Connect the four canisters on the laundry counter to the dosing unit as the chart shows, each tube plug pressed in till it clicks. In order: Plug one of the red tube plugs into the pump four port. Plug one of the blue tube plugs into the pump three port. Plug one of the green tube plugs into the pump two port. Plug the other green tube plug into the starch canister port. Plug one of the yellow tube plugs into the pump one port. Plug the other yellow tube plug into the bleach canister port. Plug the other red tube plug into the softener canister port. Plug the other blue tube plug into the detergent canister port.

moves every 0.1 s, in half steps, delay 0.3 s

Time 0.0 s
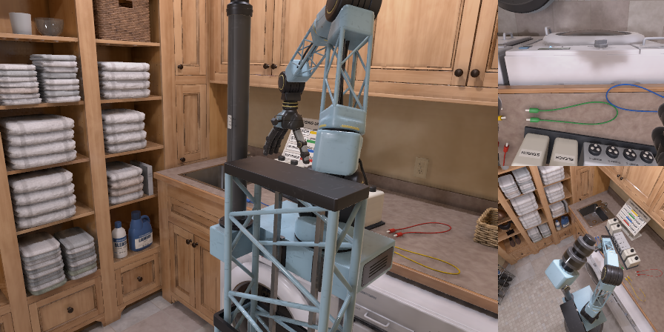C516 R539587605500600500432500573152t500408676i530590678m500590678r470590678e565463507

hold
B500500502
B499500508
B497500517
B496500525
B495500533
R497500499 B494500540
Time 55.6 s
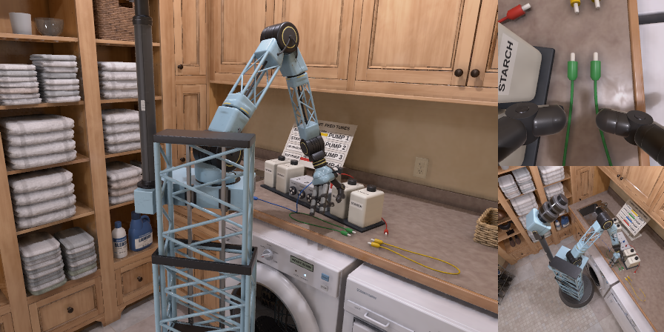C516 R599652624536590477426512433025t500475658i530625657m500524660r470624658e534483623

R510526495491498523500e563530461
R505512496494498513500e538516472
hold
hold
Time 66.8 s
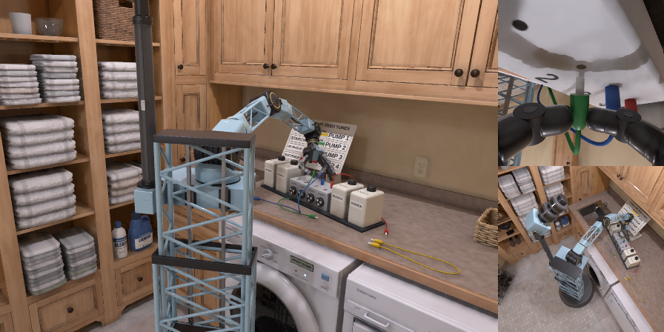C516 R587641712497567426600499495010t500481658i530593677m500514660r470594677e520554680

R499504497t500507496i500499501m500488493r500499501
R500504496i500499501r500499501
R500504496t500508496m500487493
R499502495t500510495i500501500m500484491r500501500
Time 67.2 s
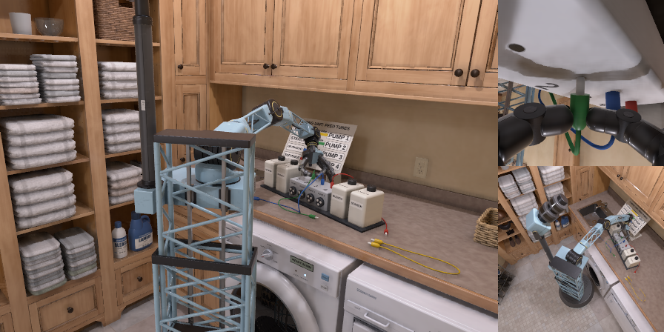C516 R587643712497564423600498494010t500481658i530594676m500514660r470594676e522559681

R500504493t500507496i500500499m500487493r500499500
R500502493r500500499
hold
R500500504t500508496i500501500
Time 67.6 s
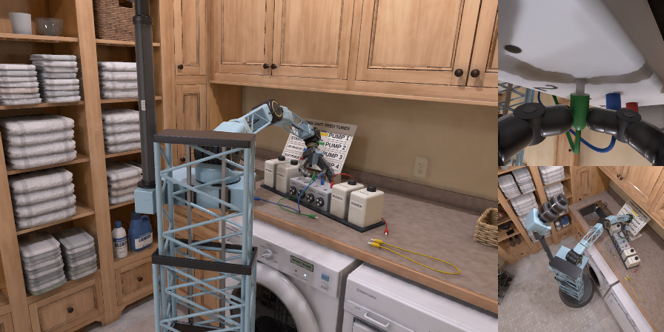C516 R587643711496564423600499494010t500481658i530594677m500514660r470594677e521558681

R501500514
R500500516m500487493r500501500
R499502513t500510495m500484491
R501502510t500512494m500481489
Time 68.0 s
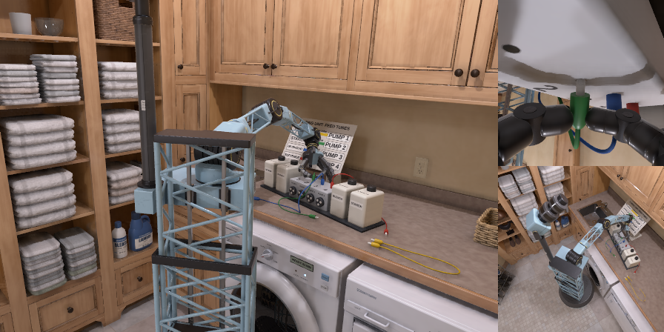C516 R587643712496564423600498494010t500481658i530594676m500514660r470594676e522559681

R500502507t500513493m500479487
R500502507t500515491m500477485
R499502509t500516490m500475483
hold
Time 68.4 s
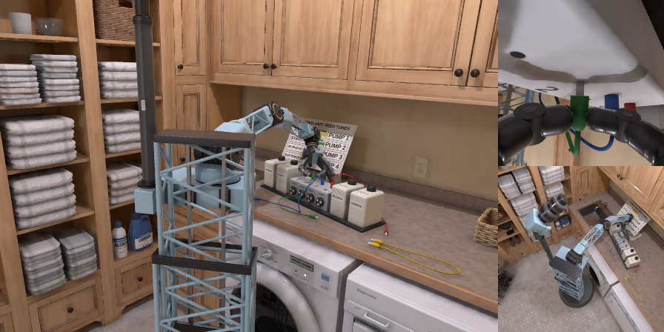C516 R587643714497564423600498494010t500481658i530594676m500514661r470595676e523562681

hold
hold
hold
R501502503501498503500
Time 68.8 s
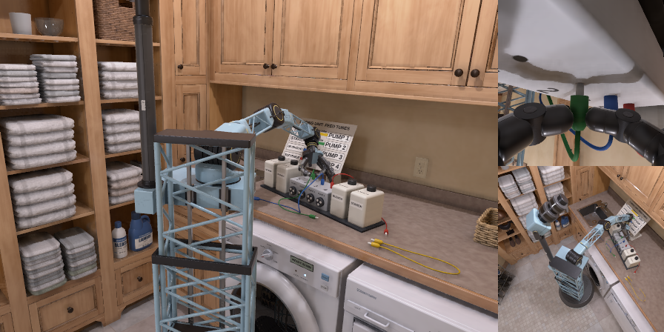C516 R588643715496564423600499494010t500481658i530594676m500514661r470595676e523563681

R500502504
R500504504
R500504504
R500506504
hold
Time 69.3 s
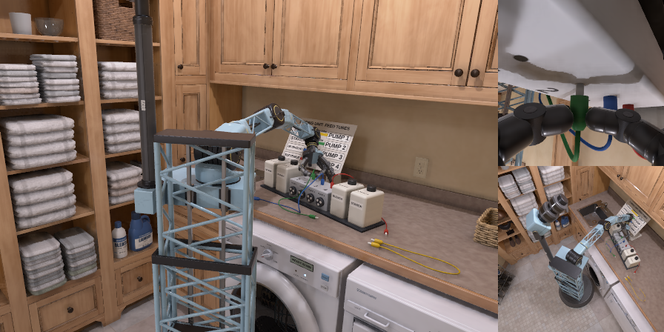C516 R588643715496564423600500495010t500481658i530594676m500514661r470595676e524564681

R499508502
R500510500
R500512500
R500510500
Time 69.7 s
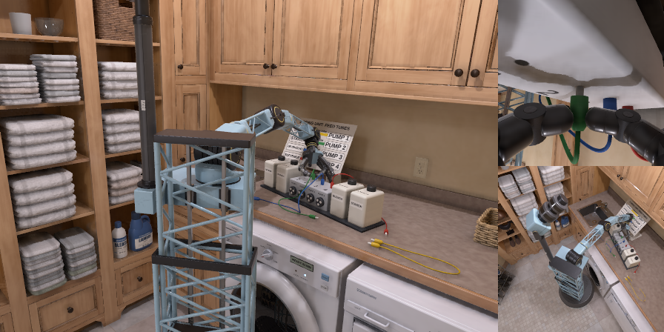C516 R588644716496564423600500495010t500481658i530594676m500514661r470595676e524565681

R498514499
R498520499
R500524500
R501524498
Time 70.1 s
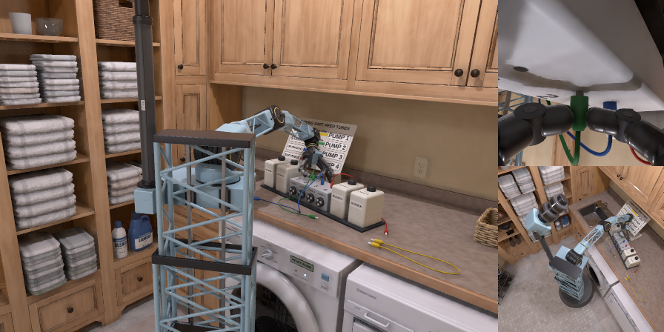C516 R588645716497564423600500495010t500481658i530594676m500514660r470595676e524566681

R499520497
R499520497
R499520497
R499518497t500512493m500480488
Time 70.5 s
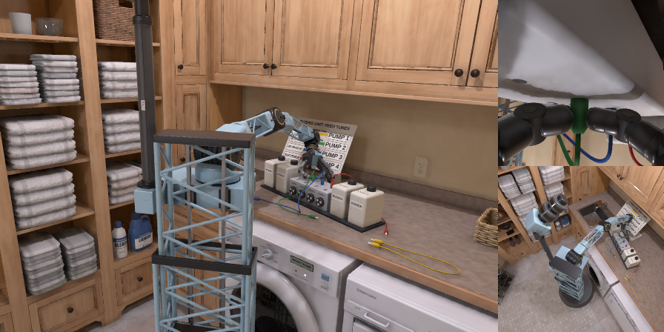C516 R588647716497564423600499495010t500481658i530594676m500514660r470595676e525568681

R499508497t500504498m500492497
R499498497t500499500m500499500
R499492497m500501500
R499490497t500499500
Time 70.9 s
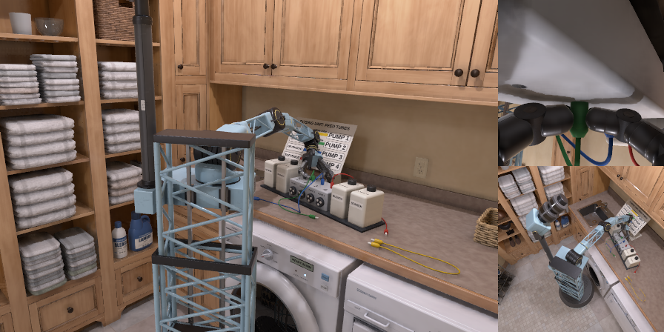C516 R588648716497564423600499495010t500481658i530594676m500514660r470595676e525568680

R499490497t500498500m500502500
R500494500t500496500m500503500
Rt500492500i500510495m500508499r500510495
Ri500519489m500508499r500517491
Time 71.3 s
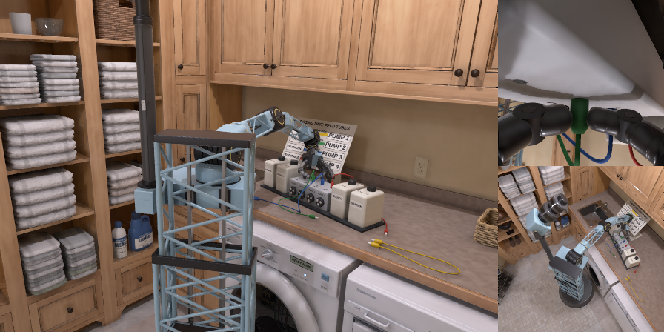C516 R588646716496564423600500495012t500480658i530594676m500516661r470595676e524567681

Rt500497500i500522487r500517491
Ri500519487m500502500r500516489
R500498500502500501500t500501500i500513490r500514489
R500490507506500501500t500501500i500508494m500499500r500511491
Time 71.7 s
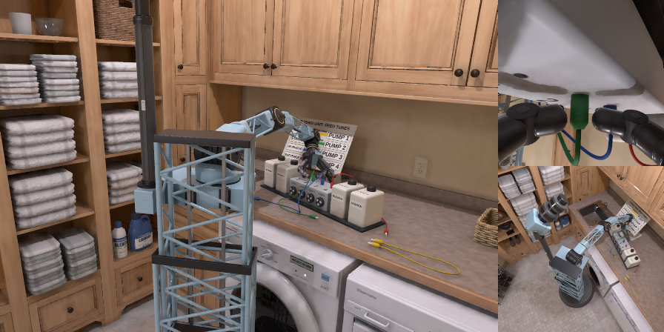C516 R588646716496564423600500495026t500473658i530606670m500523660r470606670e524567681

R501480514512500500500i500505496
R501468522517500499500r500504497
R499462525520502498500
R496458519517506491500i500502498
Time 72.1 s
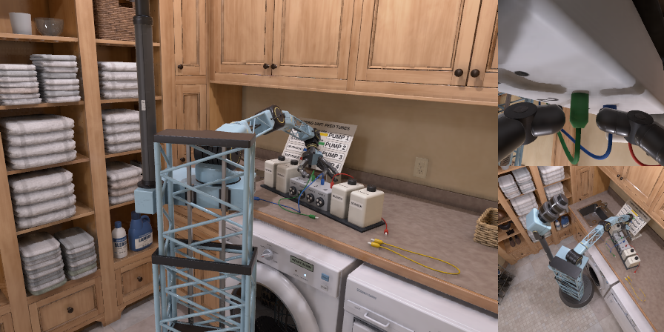C516 R588645717496566425600500495026t500474658i530624658m500524660r470622659e524563680

R493458508513512482500
R483458490511520474500i500504496
R475460471511526470500
R472468457512528468500
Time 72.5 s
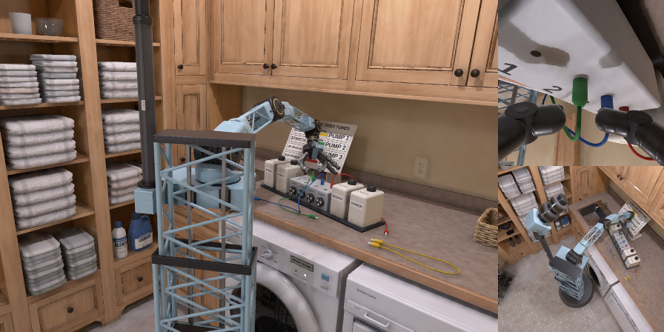C516 R587637721497575434600496492026t500474658i530622660m500523660r470625657e520550680

R470480449515528467500
R467486443515528467500i500503497
R467492435518532466500
R465502430521536466500i500503497
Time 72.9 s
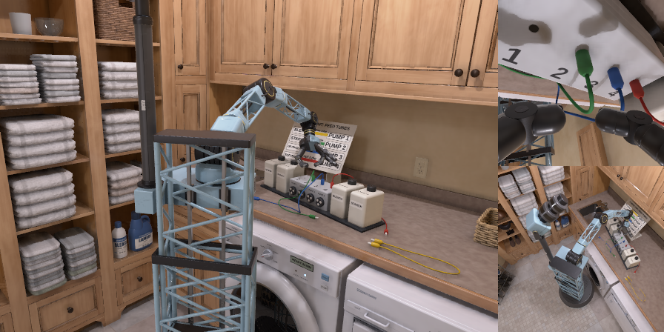C516 R582630715502580441593476471026t500474658i530622659m500523660r470625657e505528677

R467512424522538464500i500505496
R467522419524540463500e413444473
R471530417528542465500i500503497
R478540417530542466500
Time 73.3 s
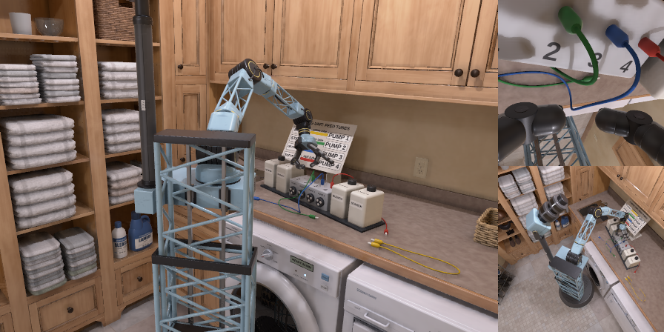C516 R575630701510587451573460445026t500474658i530621660m500523660r470625657e488510672

R487548417530540469500
R493556419531540472500
R501562421532538475500
R510568422532536477500
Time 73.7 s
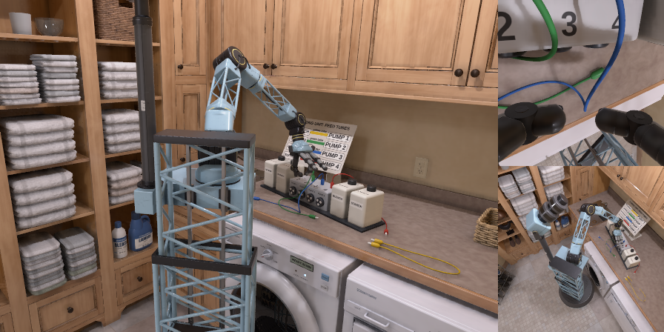C516 R569638683519592465540460418026t500474658i530625657m500523660r470625657e475502667

R516566430530532481500
R521560442525526485500
R520550459521520489500
R518542474516514493500
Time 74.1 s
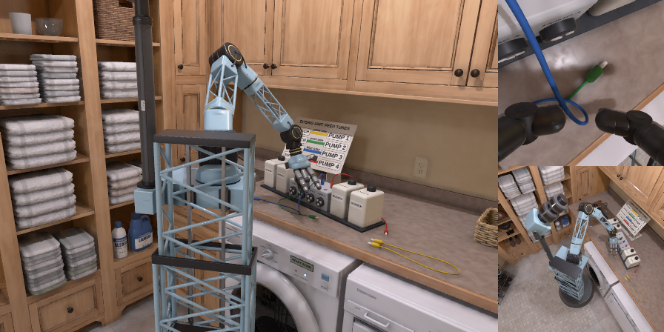C516 R570652666528594480508477403026t500474658i530625657m500523660r470625657e478499665

R511528486511508497500
R505512496505502499500
hold
hold
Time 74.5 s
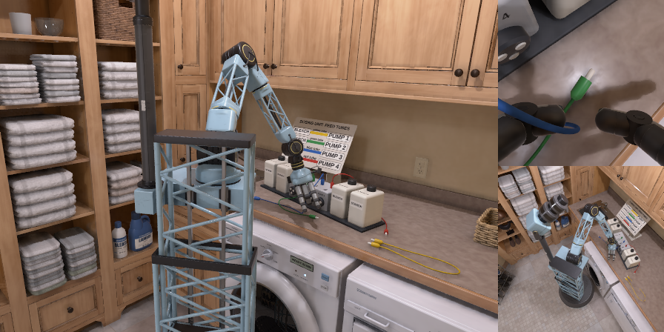C516 R575662659533594489493491401026t500474658i530625657m500523660r470625657e493498662

hold
R500500500498500499500
R498500503493502496500
R496498507487506494500e422548548
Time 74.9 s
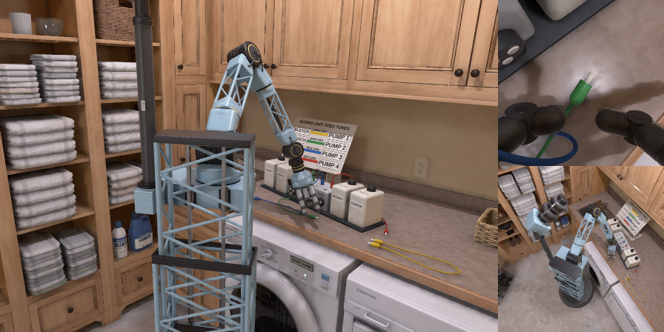C516 R575663659533594490493492401026t500474658i530625657m500523660r470625657e494498662

R491500511482508491500e397568559
R487500513482508487500e383582558
R485502514482508487500e377592552
R481502516483508485500
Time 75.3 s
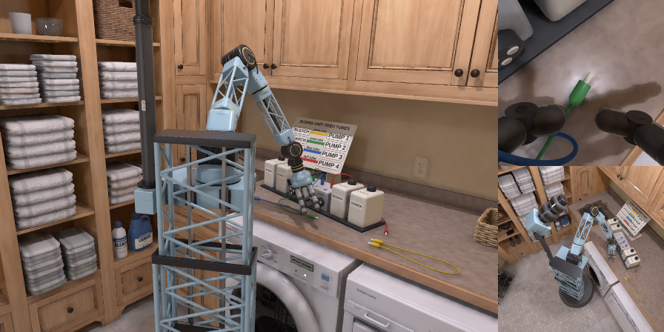C516 R574663659535592484490486401026t500474658i530625657m500523660r470625657e480507670

R480504514483508482500
R477506512483510478500
R476506509485510475500
R481506507489510472500
